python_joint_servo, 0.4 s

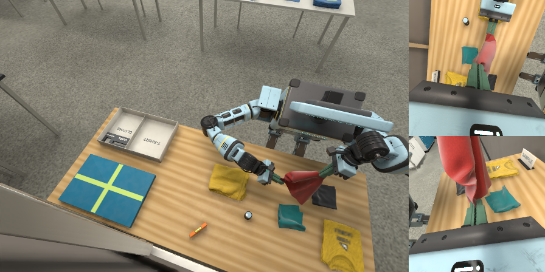R joints 109 58 -68 118 123 -49 -41, 464 -92 174, 2 89 -46, 100 -1 2, 2. L joints 153 19 -73 86 113 -98 -15, 471 15 370, 18 -28 -94, -98 0 -18, 2. Torso joints 312. Base. Camera 908 -321 1136, -51 -19 -84, -32 95 -2
right.servo_j([1.904, 1.006, -1.188, 2.063, 2.152, -0.857, -0.720])
right.gripper.move(0.002)
left.servo_j([2.679, 0.324, -1.269, 1.494, 1.969, -1.717, -0.257])
left.gripper.move(0.002)
torso.move(0.312)
base.move(0.000, 0.000, 0.000)

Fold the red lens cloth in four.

right.servo_j([2.033, 1.021, -1.175, 2.040, 2.124, -1.035, -0.634])
right.gripper.move(0.000)
left.servo_j([2.565, 0.499, -1.197, 1.647, 1.989, -1.620, -0.281])
left.gripper.move(0.000)
